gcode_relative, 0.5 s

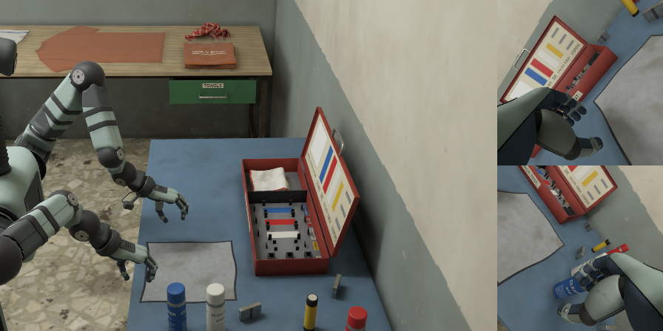R 406 -202 164, 5 1 -100, 99 11 5, 39, tips 12 14 105, 18 65 105, 3 65 105, -11 65 102. L 482 107 106, 22 1 -98, -98 -1 -22, 38, tips 13 -14 104, 17 -65 105, 3 -65 105, -11 -65 102. Base. Camera 563 -1296 1132, 8 85 -52, 100 -8 3

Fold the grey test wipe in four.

T1 G91 G1 X2.4 Y44.4 Z-45.1 A-0.1 B1.5 C1.5 S39.2
T2 G91 G1 X-30.7 Y1.1 Z-19.2 A-0.1 B5.8 C-4.8 S38.5
